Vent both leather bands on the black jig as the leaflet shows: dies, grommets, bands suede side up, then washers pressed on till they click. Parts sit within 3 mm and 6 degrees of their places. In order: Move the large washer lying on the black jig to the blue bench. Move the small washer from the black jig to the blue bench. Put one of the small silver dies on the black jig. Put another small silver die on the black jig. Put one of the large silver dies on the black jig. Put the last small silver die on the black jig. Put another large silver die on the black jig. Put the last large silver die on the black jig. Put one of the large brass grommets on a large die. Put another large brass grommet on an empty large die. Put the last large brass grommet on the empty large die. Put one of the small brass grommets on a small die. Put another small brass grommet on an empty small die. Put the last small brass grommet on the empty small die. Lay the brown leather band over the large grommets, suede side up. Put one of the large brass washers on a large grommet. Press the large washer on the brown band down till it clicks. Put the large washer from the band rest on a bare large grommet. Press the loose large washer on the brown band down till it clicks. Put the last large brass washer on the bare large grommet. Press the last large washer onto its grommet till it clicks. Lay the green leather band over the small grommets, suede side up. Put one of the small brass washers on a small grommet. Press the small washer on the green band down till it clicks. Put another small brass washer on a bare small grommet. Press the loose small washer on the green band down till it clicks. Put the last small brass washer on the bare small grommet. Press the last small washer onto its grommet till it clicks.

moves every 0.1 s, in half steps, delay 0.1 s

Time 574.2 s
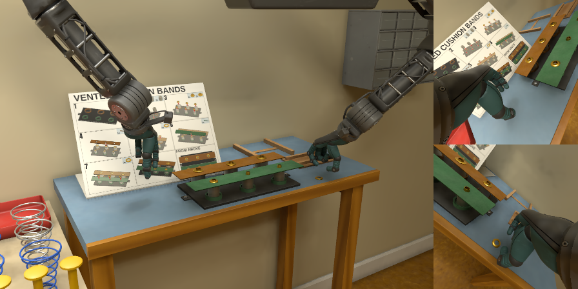C518 R583623553497600503440496580019t517523606i517571607m506544575r490541566e665516553 L459602501500600500499500400051t515486625i524420625m507420625r490460566e410478463

hold
hold
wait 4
R495512498
R489524495
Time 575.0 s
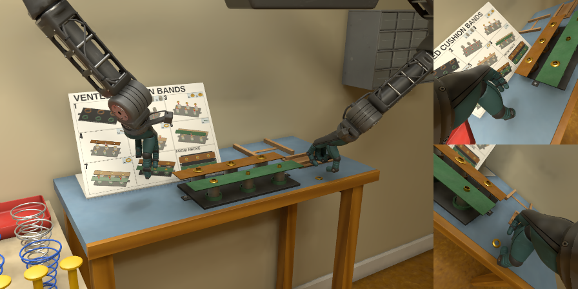C518 R582623553497600503440496580019t517523606i517571607m506544575r490541566e664517553 L459602501500600500499500400051t515486625i524420625m507420625r490460566e410478463

R487530494
R489528495
R495524498
R498518499
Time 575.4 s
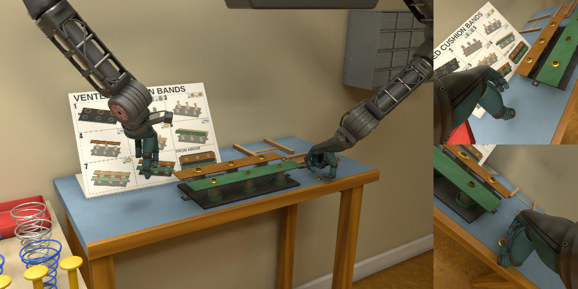C518 R580628552497600503440496580019t517523606i517571607m506544575r490541566e662520552 L459602501500600500499500400051t515486625i524420625m507420625r490460566e410478463

R500510500
hold
hold
Rt500504501i500495500
hold
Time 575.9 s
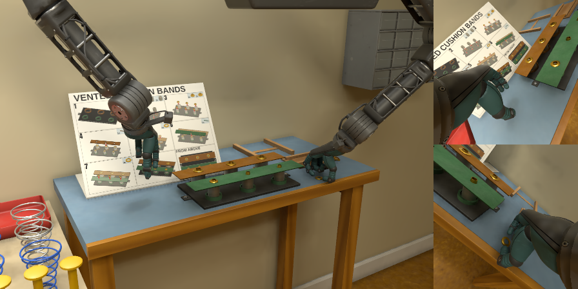C518 R580630551498600503440496580019t517524606i517571607m506544575r490541566e661522551 L459602501500600500499500400051t515486625i524420625m507420625r490460566e410478463

Ri501495500
Rt501503500i501495500
Ri501495500
Rt501502500i500495500
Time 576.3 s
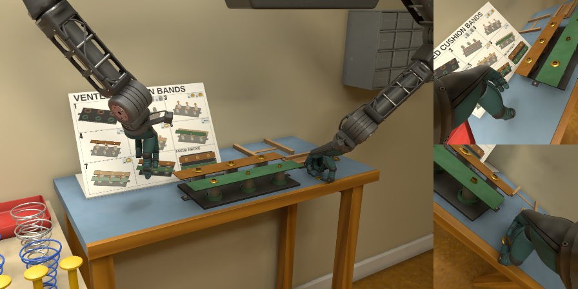C518 R580630551498600503440496580012t517527606i518565608m506544575r490541566e661521551 L459602501500600500499500400051t515486625i524420625m507420625r490460566e410479463

Rt500503501i500495500
Rt500500501i500499499m500500499r500500499
Rm500500498r500500498
Rt500500499m500500497r500500497
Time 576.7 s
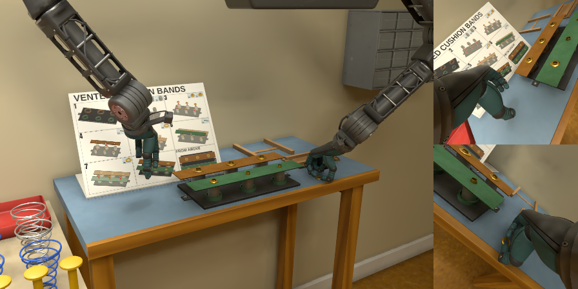C518 R580630551497600503440496580010t517528606i518562608m506544574r490541566e661521551 L459602501500600500499500400051t515486625i524420625m507420625r490460566e410478463

hold
hold
R501498503
R499484502
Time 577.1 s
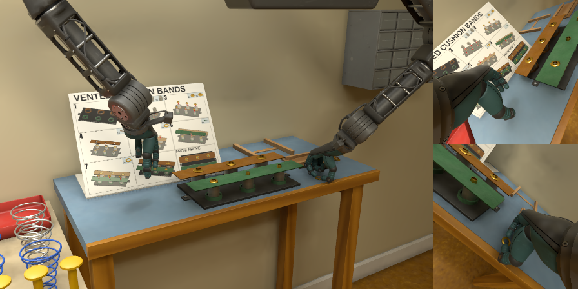C518 R580630551498600503440496580010t517528606i518563607m506544571r490541563e661522551 L459602501500600500499500400051t515486625i524420625m507420625r490460566e410478463

R499466502
R495442498m500500499r500500499e518474515
R485426493
R461422485
